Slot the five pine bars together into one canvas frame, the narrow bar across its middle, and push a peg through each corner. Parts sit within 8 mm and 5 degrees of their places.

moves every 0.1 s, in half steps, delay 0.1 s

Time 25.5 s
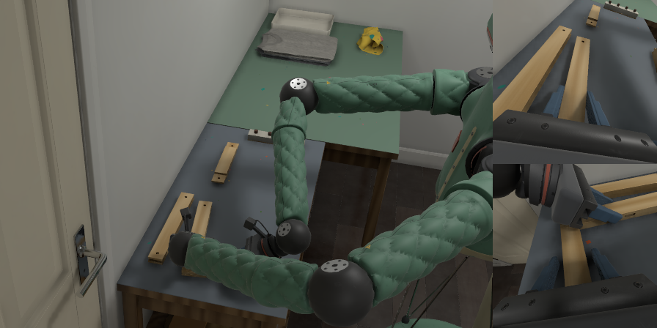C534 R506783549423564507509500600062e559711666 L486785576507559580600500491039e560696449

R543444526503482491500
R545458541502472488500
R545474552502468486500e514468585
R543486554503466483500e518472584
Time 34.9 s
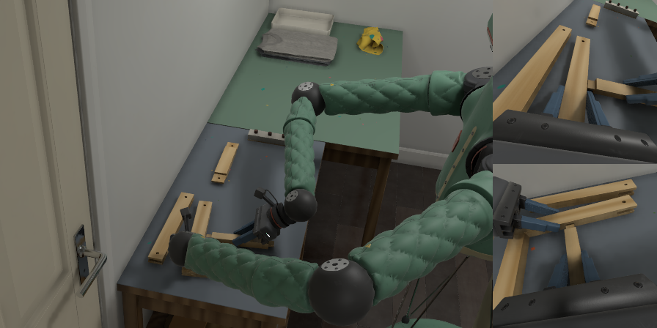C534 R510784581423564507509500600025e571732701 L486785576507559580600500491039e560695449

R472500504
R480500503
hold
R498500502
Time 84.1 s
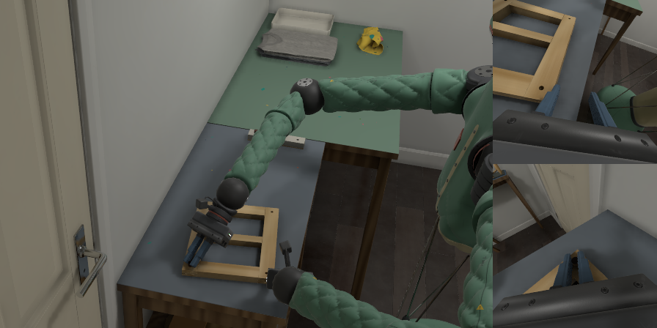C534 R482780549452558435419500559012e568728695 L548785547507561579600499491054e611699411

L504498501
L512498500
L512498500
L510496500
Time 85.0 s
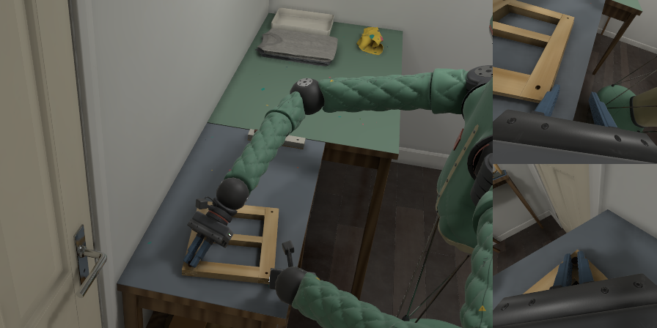C534 R482780549452558435419500559012e568728695 L549784547507561579600500492055e613699410

R504500501 L522416486500488502500
R504500499 L541414475500478500500
R504500499 L557418464500472500500
R504500499502500498524 L562426460500468500500e643522469
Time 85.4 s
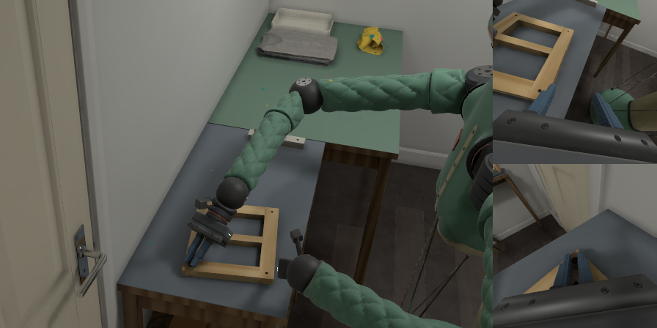C534 R482780549452560435419500559012e568727695 L554769543498561579600500502069e634700403

L553440463500472500500e626524478
R505496503 L540452473500478500500e593520489
R508472513 L522474486500488500500
R517446528
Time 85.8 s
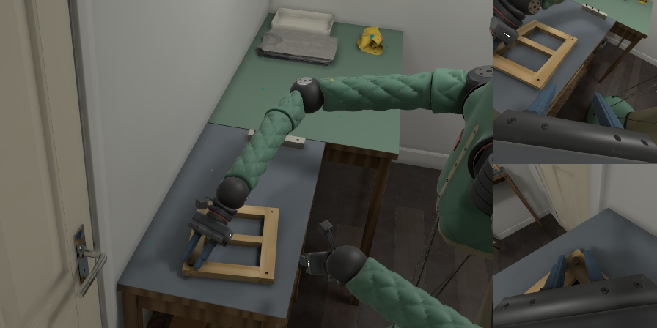C534 R483779550453560436419500559036e568726696 L564757536483562577598501521069e656704400

R527442556500506500500 L502498502
R540456583500510500500e528492574
R547478600500514500500e540508585 L505496503500500500500
R546488608500516500500e549516589
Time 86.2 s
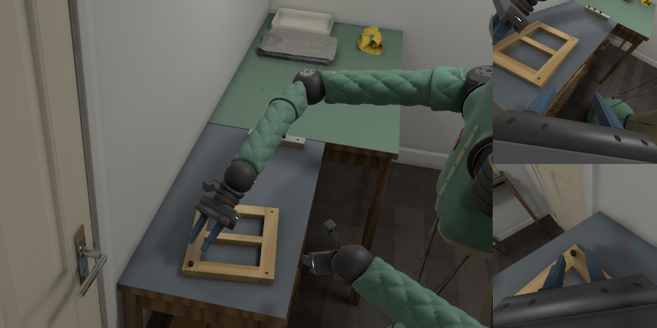C534 R489770562450560438422500563036e574724711 L564757536483561577598500521069e656704400

R547498614500518500500e555522588
R546500612500518500500e558520586
R546498612500518500500e562518583
R546498610500516500500e563514579
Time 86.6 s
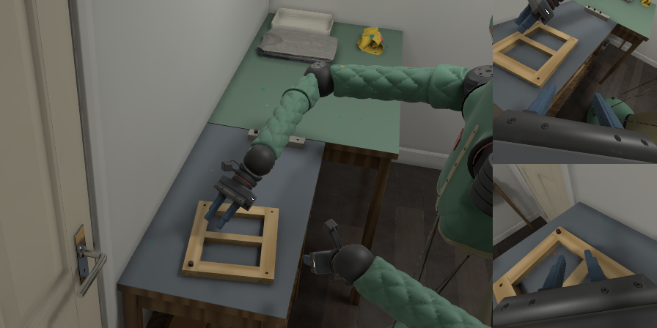C534 R499770588441560446432500573036e587728731 L564757536483561577598500521069e656704400

R544498610500516500500e567510578
R545498612500518500500e571508578
R546496612500518500500e575506575
R546498612500516500500e579504572
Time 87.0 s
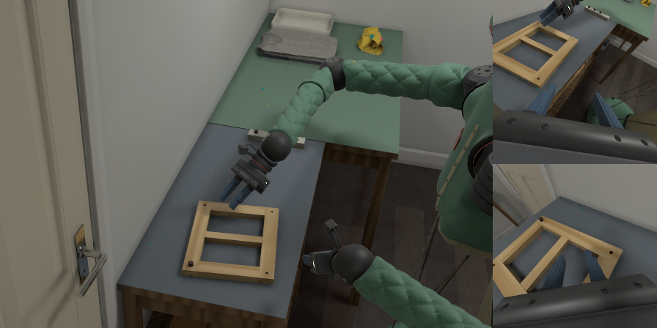C534 R508770611435560454442500581036e603730748 L565757536483561577598500521069e656704400

R546498610500516498500e580500568
R546500612500518498500e584496567
R549498614500518500500e587494563
R546498612502518500500e589490563
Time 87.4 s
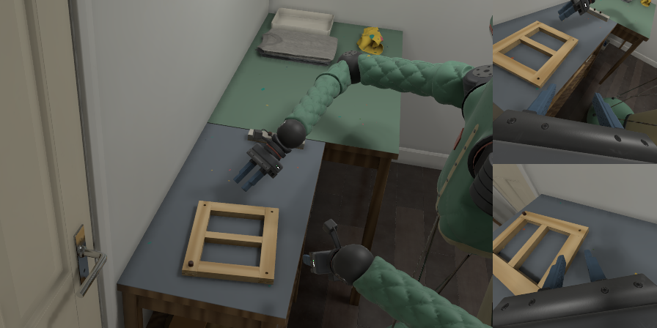C534 R516770631431561461451501587036e621729763 L564757536483561577598500521069e656704400

R546498612502518500500e590488556
R546498612500518500500e594484554
R547498614500518500500e597482551
R547498616500518500500e601482547
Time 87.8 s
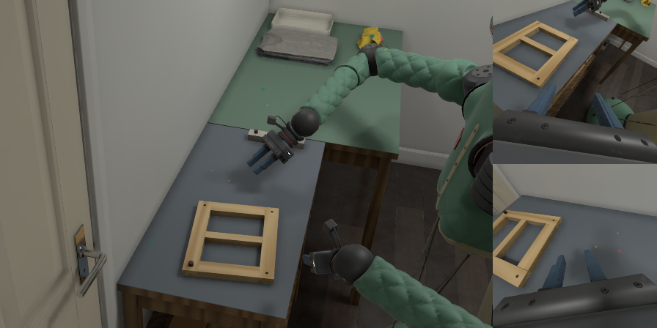C534 R526770654427561470462500593036e641725775 L564757536483561577598500521069e656704400

R546498612500516500500e600478541
R549498614500518500500e601472538
R549498614500518500500e603470534
R549498614500518500500e602470528
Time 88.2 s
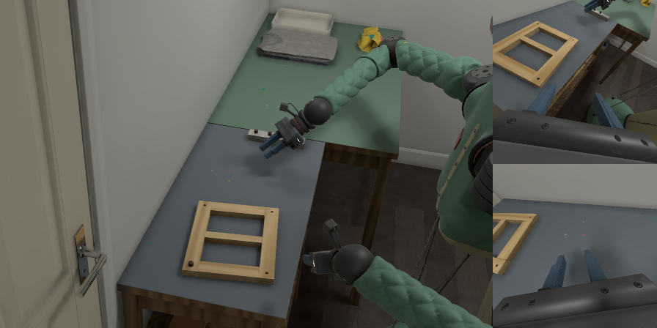C534 R536770679423561480475500597036e663720783 L565757536483561577598500521069e656704400

R547498616500518500500e603468524
R547498616502518500500e601464520
R549498614502518500500
R546500608500516498500
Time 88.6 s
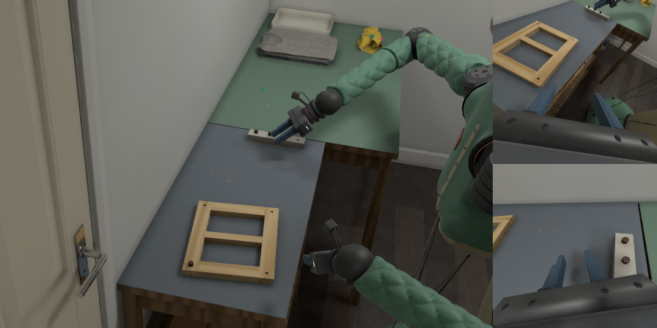C534 R544770700422561489486499599036e684712787 L565757536483561577598500521069e656704400

R538510587500514498500
R526516561500510500500
R513516528
hold
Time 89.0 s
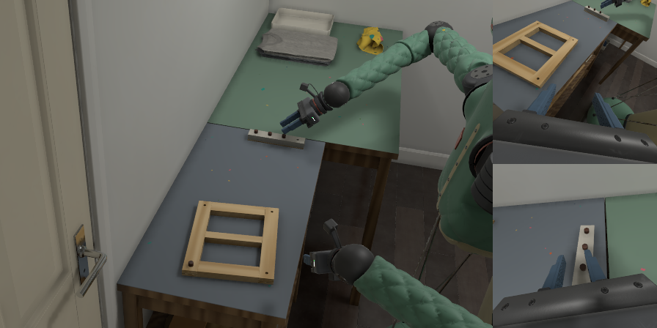C534 R551772716421561496494500600036e696709788 L565757536483562577598500521069e656704400

hold
hold
hold
hold
hold
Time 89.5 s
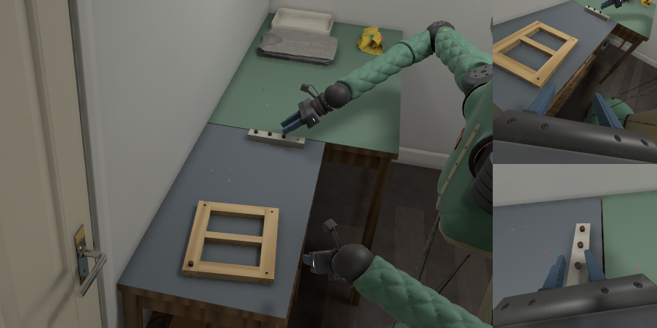C534 R551773716421561496495500600036e696709788 L565757536483562577598500521069e656704400

R500498498
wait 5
R502498500
hold
hold
R502512500
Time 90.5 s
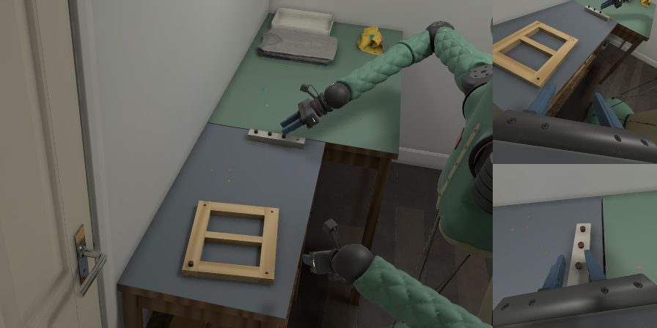C534 R551773716421561496495500600036e695709788 L565757536483562577598500521069e656704400

R504526501
R504532501
R502526502
R502516500
